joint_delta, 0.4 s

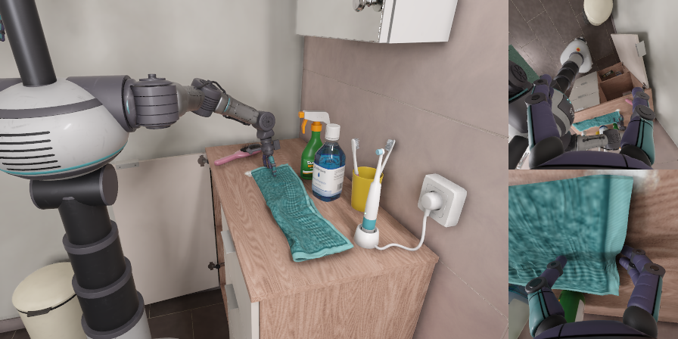R joints 83 14 -60 57 -110 56 105, 317 -466 835, -10 -16 -98, 98 16 -12, 58, tips 0 -35 96, 8 34 96, -8 34 97. L joints 162 32 56 83 145 109 22, 261 171 1263, 0 0 -100, 94 -34 0, 83, tips 0 50 96, 8 -49 97, -8 -49 97. Torso joints 361. Camera -618 -322 1290, 90 -8 -43, -10 -100 -1

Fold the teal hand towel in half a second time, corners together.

R483500492486486511518448t500533491i500473496m500476496 L500497501498501501500500
